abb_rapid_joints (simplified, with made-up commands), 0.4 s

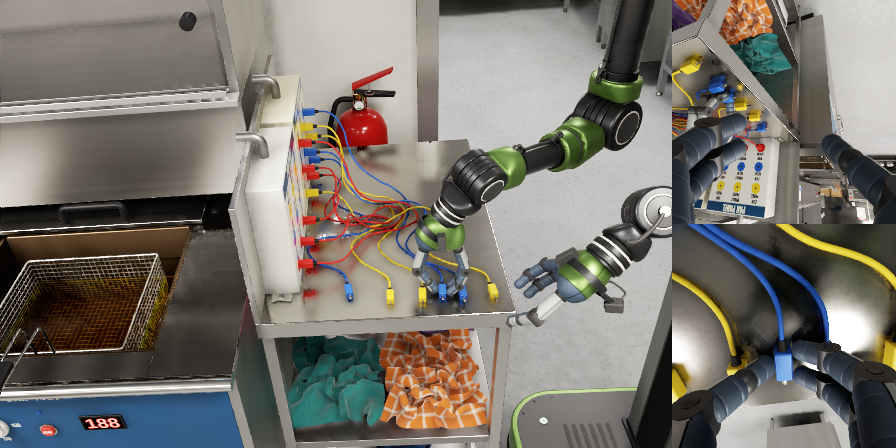R joints -35 -2 101 -18 -65 -136, 445 26 18, -3 15 -99, -100 4 3, 13, tips 0 -16 145, 12 15 146, -12 14 146. L joints -9 -47 141 -39 -50 -76, 343 206 141, 62 -29 -73, 42 91 0, 60, tips 0 39 145, 12 -38 147, -12 -38 147. Torso joints 758. Base. Camera 557 952 878, 7 -80 -60, -100 -2 -9
T_ROB_R: MoveAbsJ [-35.5,-1.9,101.1,-18.3,-64.5,-136.3], v10, fine, tool0;
T_ROB_R: g_MoveTo 12.9;
T_ROB_R: Set_thumb [0.0,-15.6,145.3];
T_ROB_R: Set_index [11.5,14.8,146.2];
T_ROB_R: Set_middle [-11.5,14.1,146.4];
T_ROB_L: MoveAbsJ [-9.5,-47.2,141.1,-38.8,-50.3,-75.6], v10, fine, tool0;
T_ROB_L: g_MoveTo 60.2;
T_ROB_L: Set_thumb [0.0,39.3,145.4];
T_ROB_L: Set_index [11.5,-38.0,146.9];
T_ROB_L: Set_middle [-11.5,-37.9,146.7];
Set_torso [757.5];
Set_base [0.0,0.0,0.0];

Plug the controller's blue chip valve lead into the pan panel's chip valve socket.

T_ROB_R: MoveAbsJ [-34.7,-2.3,104.3,-17.6,-66.9,-137.8], v40, fine, tool0;
T_ROB_R: g_MoveTo 0.0;
T_ROB_R: Set_thumb [0.0,1.8,137.3];
T_ROB_R: Set_index [11.5,2.2,141.0];
T_ROB_R: Set_middle [-11.5,0.4,140.6];
T_ROB_L: MoveAbsJ [-9.6,-47.2,141.1,-38.9,-50.4,-75.5], v10, fine, tool0;
T_ROB_L: g_MoveTo 60.5;
T_ROB_L: Set_thumb [0.0,40.2,145.6];
T_ROB_L: Set_index [11.5,-38.2,146.9];
T_ROB_L: Set_middle [-11.5,-38.8,146.6];
Set_base [-0.1,0.0,0.0];
